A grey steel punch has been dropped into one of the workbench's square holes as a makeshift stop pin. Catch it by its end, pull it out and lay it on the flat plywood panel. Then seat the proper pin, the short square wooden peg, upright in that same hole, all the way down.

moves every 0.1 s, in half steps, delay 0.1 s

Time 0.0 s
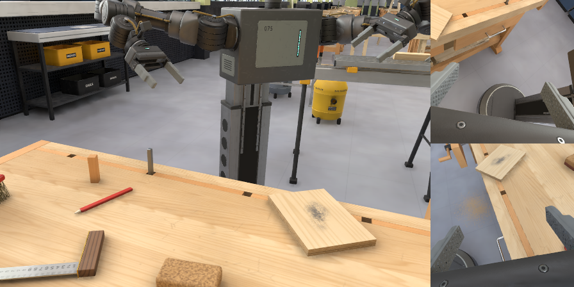C522 R470553496566558452446492416110e406508592 L613532519423563490469477592110e695509579

hold
R500496500 L500496500
R500484500e500484500 L500484500e500484500
R500468500e500468500 L500468500e500468500
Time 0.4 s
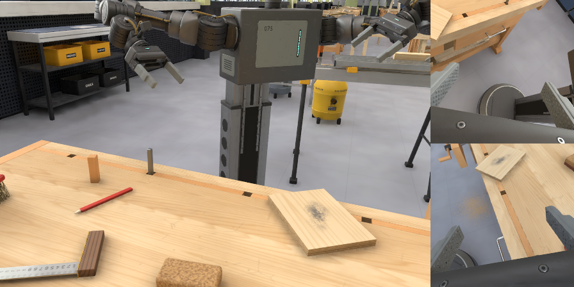C522 R470553496566558452446493416110e406507592 L613531519423563490469477592110e695508579

R500454500e500456500 L500452500e500454500
R501446501e501452501 L500446503e499450499
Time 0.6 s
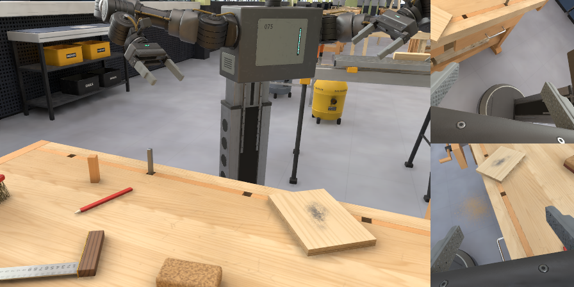C522 R470549496566558452446492416110e406503592 L613528519423563490469477592110e694503579

R501446501e501452501 L500446500e499450499
R501452501e500454500 L500452500e500454500
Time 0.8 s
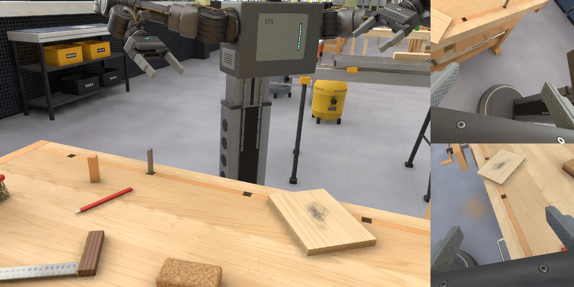C522 R470543496566558452446492416110e406498592 L613522519423563490469477592110e694498579

R500454500e500454500 L500454500e500454500
R500456500e500456500 L500456500e500456500
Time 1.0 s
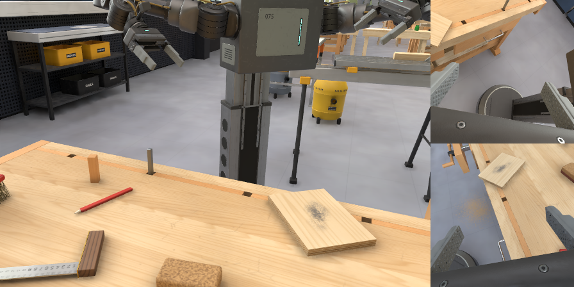C522 R470539496566558452446492416110e406493592 L613517519423563490469477592110e694494579

R500458500e500458500 L500460500e500458500
R500458500e500460500 L501460501e500458500
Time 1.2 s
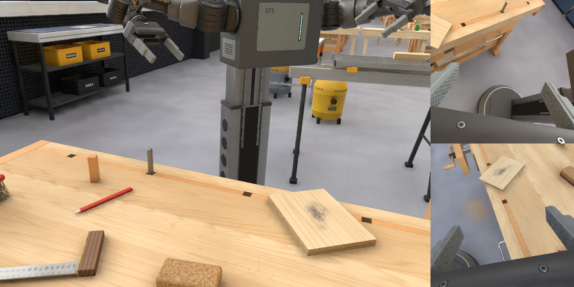C522 R470534496566558452446492416110e406489592 L613513519423563490469477592110e694489579

R500460500e500458500 L501458501e501458501
R500464500e500460500 L500462500e501462501
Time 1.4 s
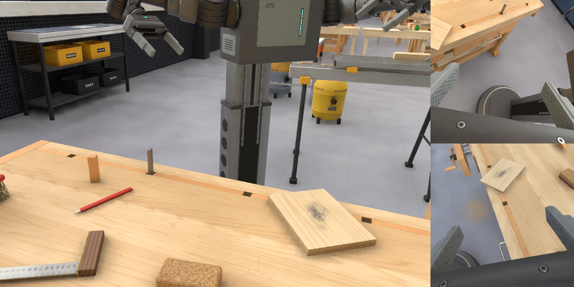C522 R470530496566558452446492416110e406485592 L613509519423563490469477592110e694485579

R500474500e499466499 L500474500e503470500
R500486500e499480499
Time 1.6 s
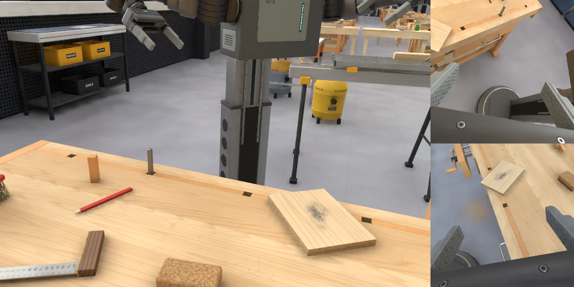C522 R470527496566558452446492416110e406481592 L613505519423563490469477592110e694482579

L500496500
hold
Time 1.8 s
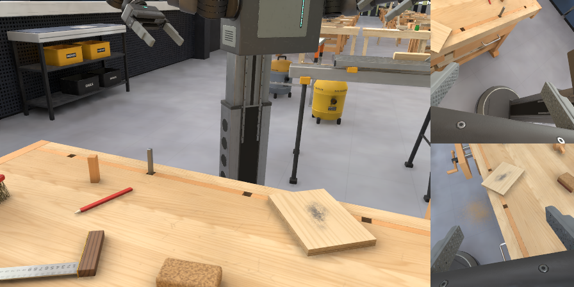C522 R470526496566558452446493416110e406480592 L613505519423563490469477592110e695481579

hold
hold
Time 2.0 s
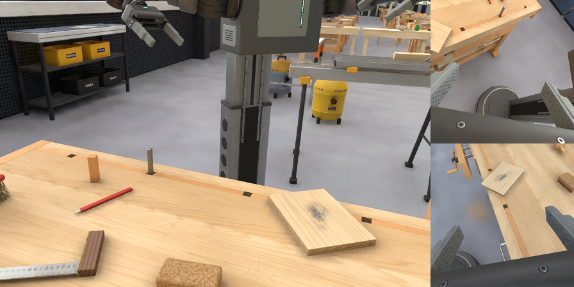C522 R470526496566558452446493416110e406481592 L613504519423563490469477592110e695481579

R499500501500502500487
R496510499501508501500
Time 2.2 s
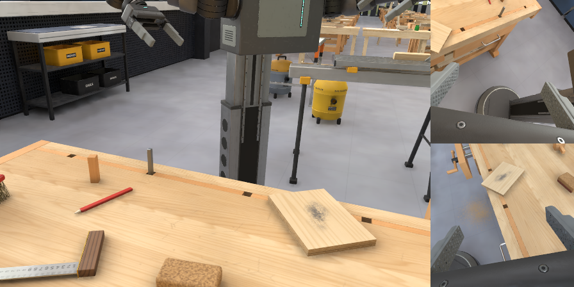C522 R470526496566558452446493416107e406481592 L613504519423563490469477592110e695481579

R490526493503516500475
R479544482506526500500
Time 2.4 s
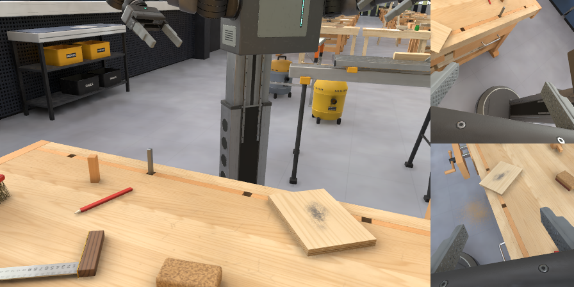C522 R469528496563559449442493419083e406481592 L613504519423563490469477592110e695481579

R467558473507534499486
R462568468508540500500
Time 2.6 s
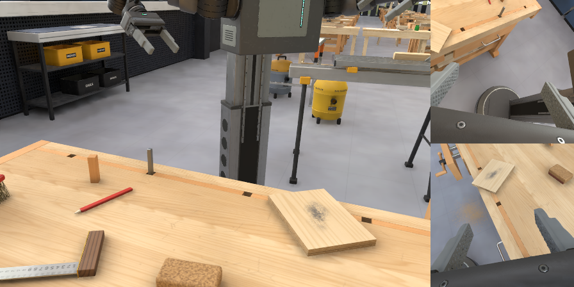C522 R466534493558560444433495426069e405482592 L613504519423563490469477592110e695481579

R462570471507538501500
R476546482504526501500e501488482
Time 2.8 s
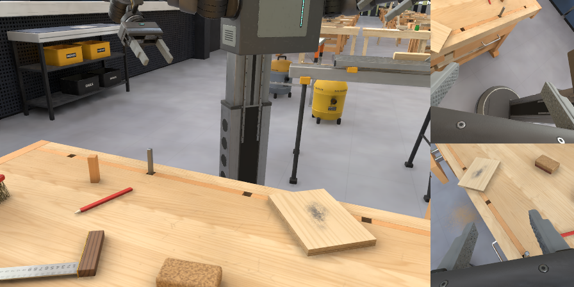C522 R462541490550561439424497435069e405483590 L613504519423563490469477592110e695481579

Re506458486
Re513440482
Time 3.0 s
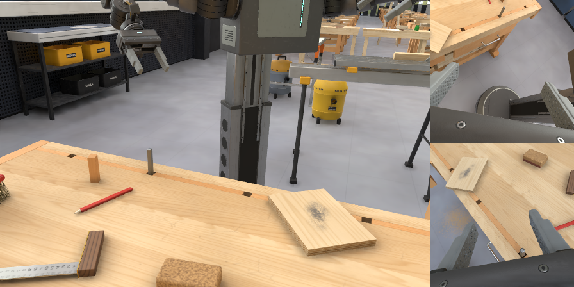C522 R461543489547562437421498439069e405480588 L612504519423563490469477592110e695481579

Re515436479
Re517438477
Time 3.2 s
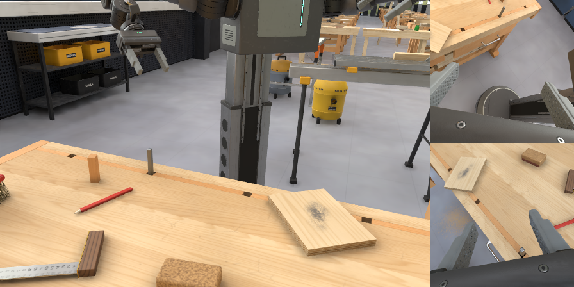C522 R461543489546562437421497439069e407474586 L613504519423563490469477592110e695481579

Re517438477
R497500500e520442472
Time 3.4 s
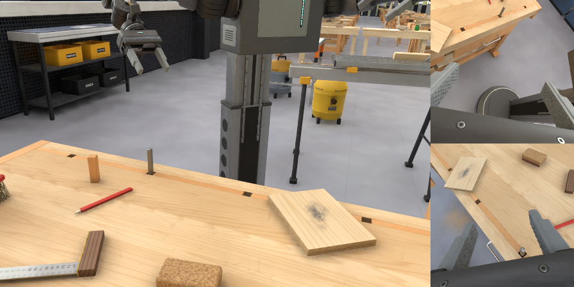C522 R461543489546562437421497439069e409468584 L613504519423563490469477592110e695481579

Re522444466
Re524446464
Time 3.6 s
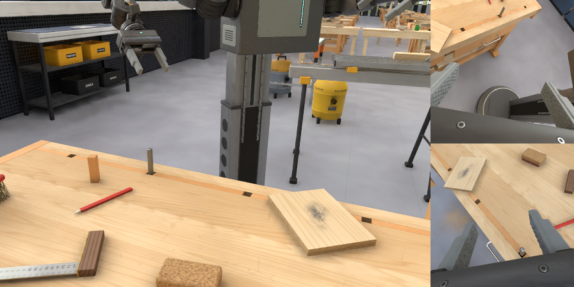C522 R461543489546562437421497439069e411462581 L612504519423563490469477592110e695481579

Re525448460
Re527450459
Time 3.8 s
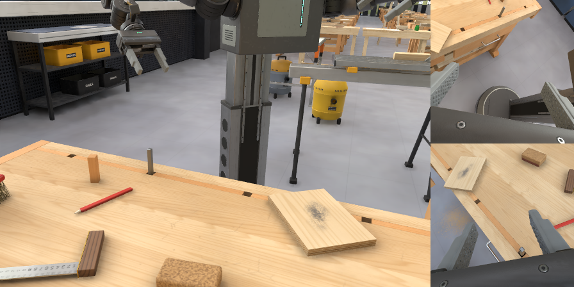C522 R461543489546562437421497439069e413457577 L613504519423563490469477592110e695481579

Re528454455
Re531458452
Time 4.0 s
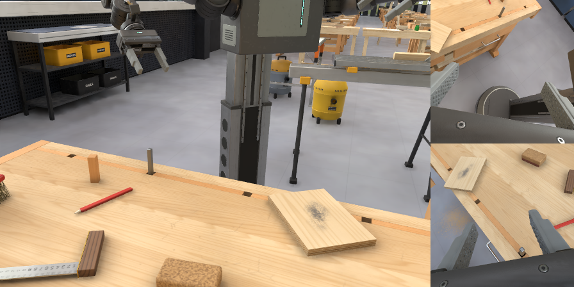C522 R461543489546562437421497439069e416452572 L613504519423563490469477592110e695481579

Re532460450
Re534464449
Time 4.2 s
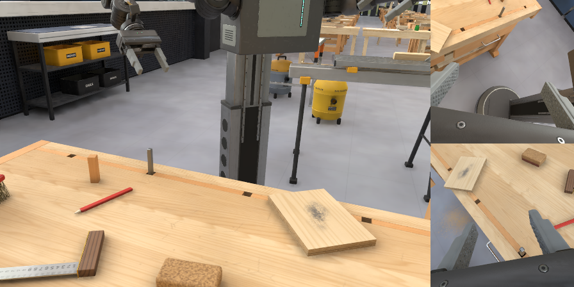C522 R461543489546562437421497439069e419448568 L613504519423563490469477592110e695481579

Re535468445
Re535472442
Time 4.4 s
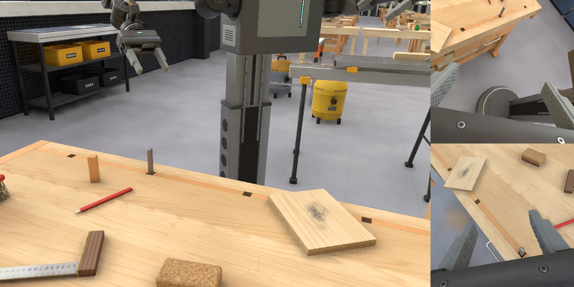C522 R461543489547562437421497439069e423444562 L613504519423563490469477592110e695481579

Re536476440
Re538480439
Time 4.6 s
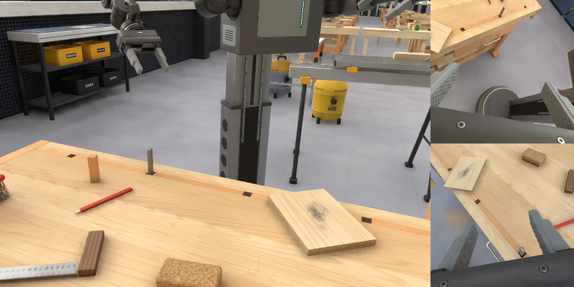C522 R461543489546562437421497439069e427442556 L613504519423563490469477592110e695481579

Re538486439
Re538490436
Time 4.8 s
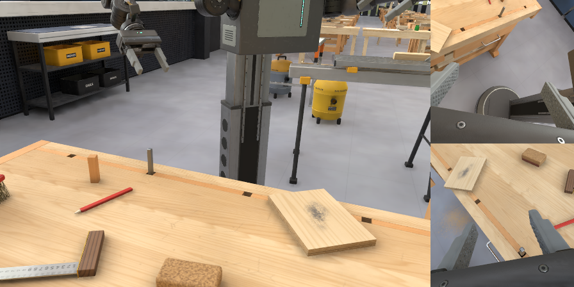C522 R461543489546562437421497439069e431440550 L613504519423563490469477592110e695481579

R497506497500504500487e531500440
R486534489503518500500e507524448
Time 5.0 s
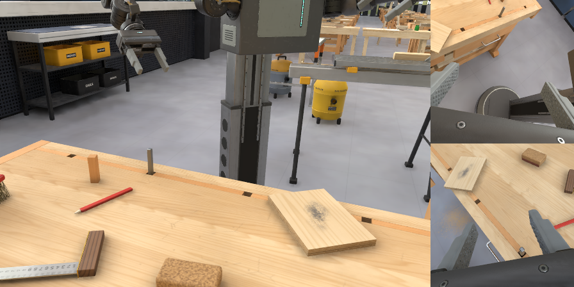C522 R461544489546562437420497440065e434440544 L613504519423563490469477592110e695481579

R476562479504532499500e481550459
R472582478507540499500e469566466
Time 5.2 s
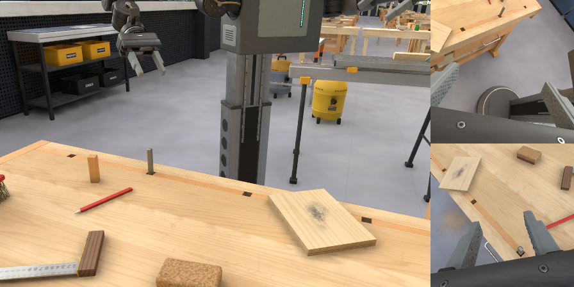C522 R459549487540563433415499448056e433444540 L613504519423563490469477592110e695481579

R473584482508540500500e467570473
R479586485507542501500e467574471
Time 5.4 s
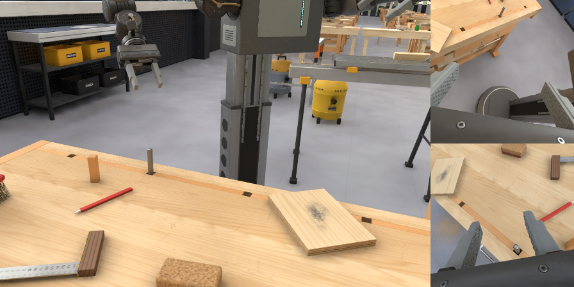C522 R456558485531565430408500460056e430451537 L612504519423563490469477592110e695481579

R486584489507542501500
R491584494508542500500
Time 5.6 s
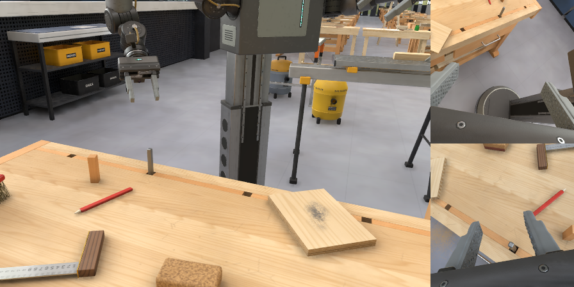C522 R454566483520567428404501473056e426459534 L612504519423563490469477592110e695481579

R496580499508542500500
R500578503508542500500
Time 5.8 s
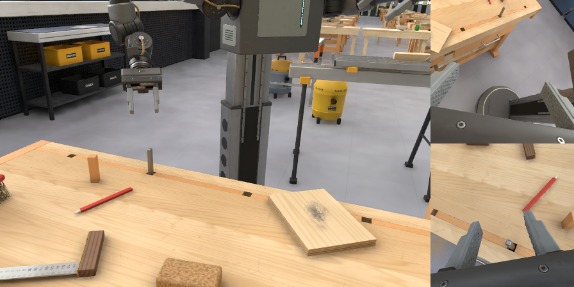C522 R454574483510569428401502487056e423467533 L613504519423563490469477592110e695481579

R504572510508542500500
R513560521508540500500
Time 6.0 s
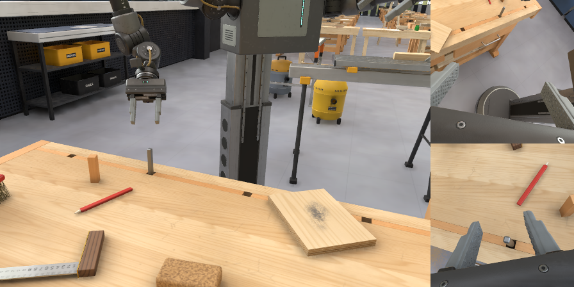C522 R454582484500571429400502502056e420476532 L613504519423563490469477592110e695481579

R519548532510540501500e487570496
R520536539509538503500e497554483
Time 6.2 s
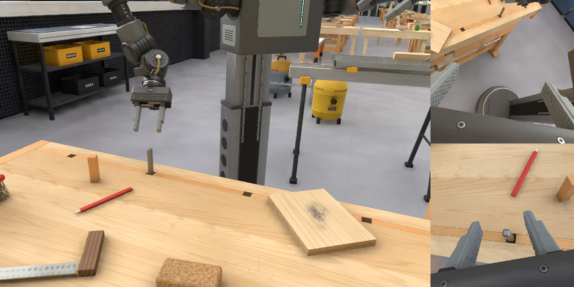C522 R455587486490573432401502516056e418484532 L612504519423563490469477592110e695481579

R517524542507534501500
R505510535504528501500
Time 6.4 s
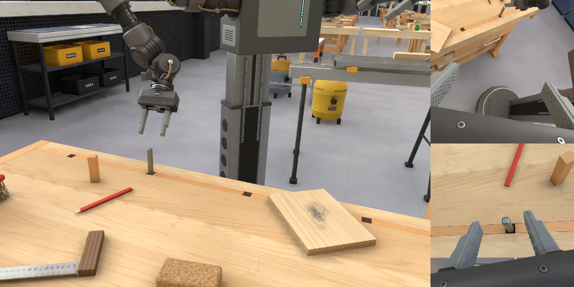C522 R457590491482574436404500528056e419488530 L613504519423563490469477592110e695481579

R506506525503520500500e606460377
R510508515503512500500e604468389
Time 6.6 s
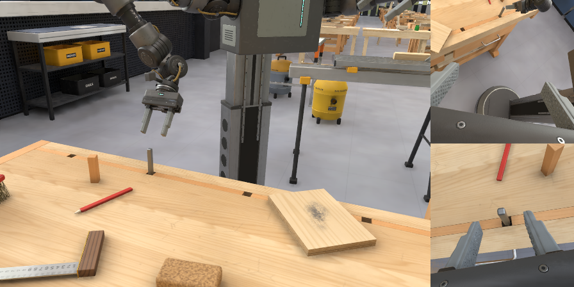C522 R457590493476574437406500535056e427485520 L612504519423564490469477592110e695481579

R511508508e563488439
R503502503e524496479
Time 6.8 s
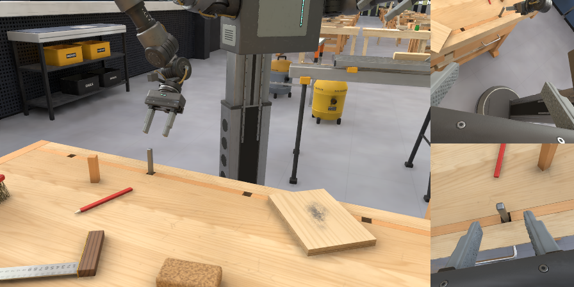C522 R459591494475575439407500537056e434484513 L613505518423563490469477592110e695481579

Re508496494
Re504494499
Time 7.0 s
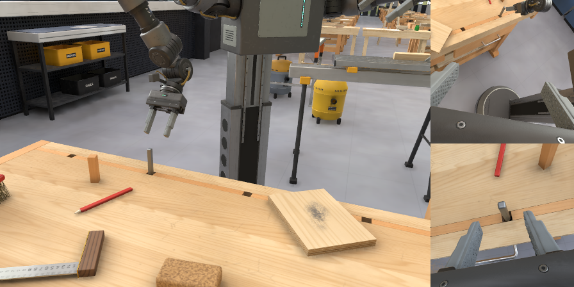C522 R459591494475575439407500537056e435483512 L613504519423563490469477592110e695481579

hold
hold
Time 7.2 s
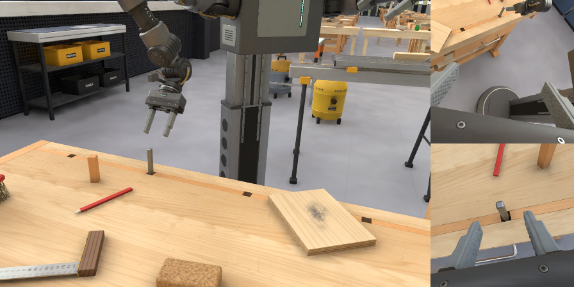C522 R458591495476575439407500537056e435483512 L612504519423563490469477592110e695481579

hold
hold
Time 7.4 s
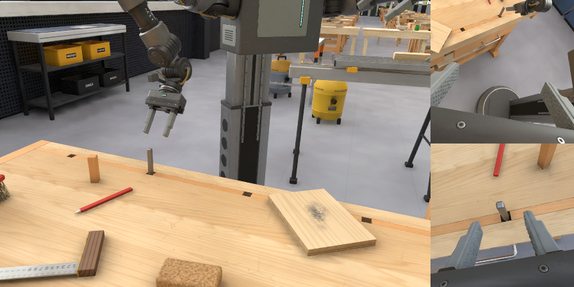C522 R459591494475575439407500537056e435483512 L613504519423563490469477592110e695481579

hold
hold
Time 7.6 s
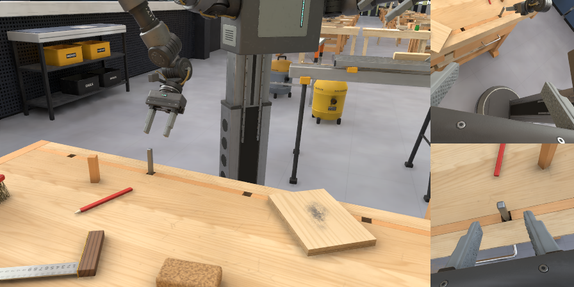C522 R459591494475575439407500537056e435483512 L613504519423563490469477592110e695481579

hold
hold
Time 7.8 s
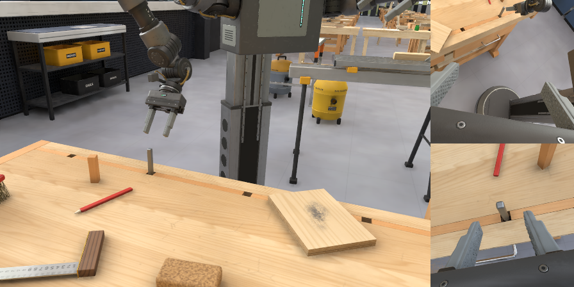C522 R458591494475575439407500537056e435483512 L613504519423563490469477592110e695481579

R497514489501500499493e493508504
R491530477504500499485e499512499
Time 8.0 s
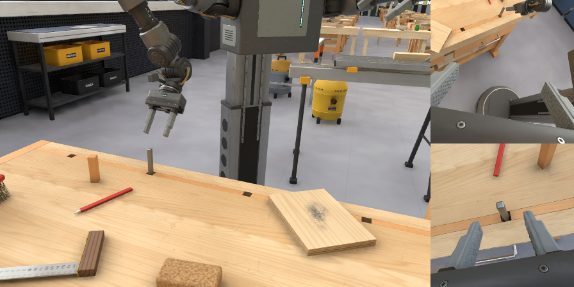C522 R458592494476576439407500537056e435484512 L613504519423563490469477592110e695481579

R487542468506500497500e504518493
R487546465506500497478e510518487
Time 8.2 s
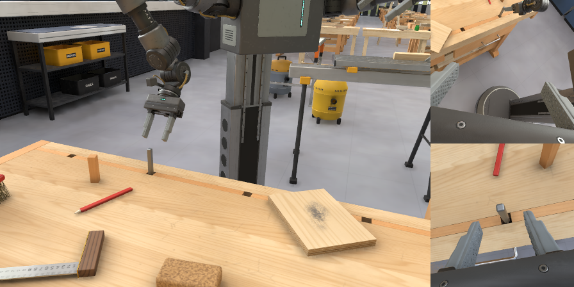C522 R457596491476577441407500537042e435486512 L613504519423563490469477592110e695481579

R488542466506500497500e508518489
R493536470e507516490
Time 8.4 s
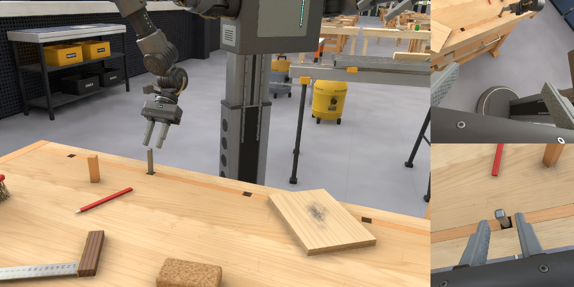C522 R456601487477578442407500537034e436488510 L612504519423563490469477592110e695481579

R496520484503500497500e506510494
R499508496
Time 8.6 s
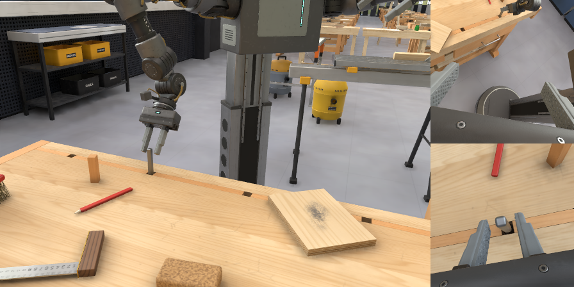C522 R455603485477579443407500537034e437489509 L613504519423563490469477592110e695481579

hold
R501500501500500500466
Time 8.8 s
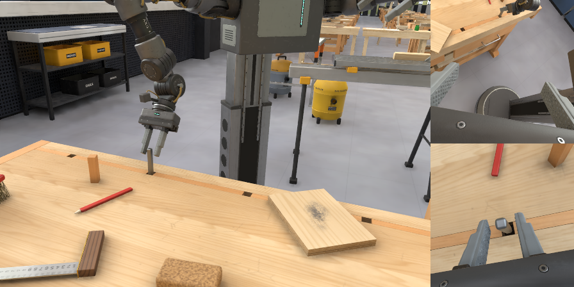C522 R455603485478579443407501537034e437489509 L613504519423563490469477592110e695481579

hold
hold
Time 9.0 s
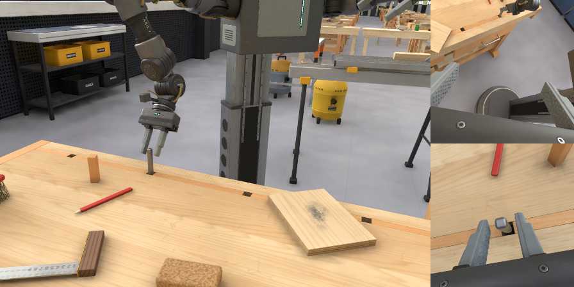C522 R455603485478579443407501537033e437489509 L613504519423563490469477592110e695481579

hold
hold
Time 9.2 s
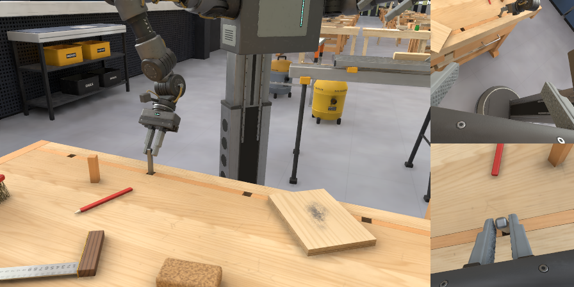C522 R455603485478579443407501537013e437489509 L613504519423563490469477592110e695481579

hold
hold
R500498500
